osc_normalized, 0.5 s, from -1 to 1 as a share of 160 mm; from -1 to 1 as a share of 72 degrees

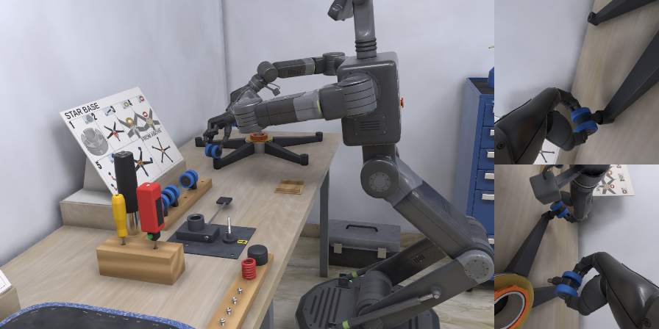R 569 -298 155, 39 -29 -88, 59 81 0, 41, tips 16 18 124, 23 74 125, 5 74 125, -10 43 56, -22 41 51. L 584 -60 93, 19 49 -85, -94 33 -2, 41, tips 14 -18 124, 24 -74 125, 6 -74 125, -10 -43 56, -22 -42 51. Base. Camera -66 1529 591, 30 -90 -32, -95 -30 -4

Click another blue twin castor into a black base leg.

[0.000, 0.000, 0.000, 0.000, 0.000, 0.000, 0.46, -0.009, 0.000, 0.006, 0.000, 0.000, 0.000, 0.000, 0.000, 0.000, 0.000, 0.000, 0.000, 0.000, 0.000, 0.000, 0.018, -0.004, 0.006, 0.001, 0.004, -0.008, 0.46, 0.000, 0.000, 0.000, 0.000, 0.000, 0.000, 0.000, 0.000, 0.000, 0.000, 0.000, 0.000, 0.000, 0.000, 0.000, 0.000, 0.000, 0.000]
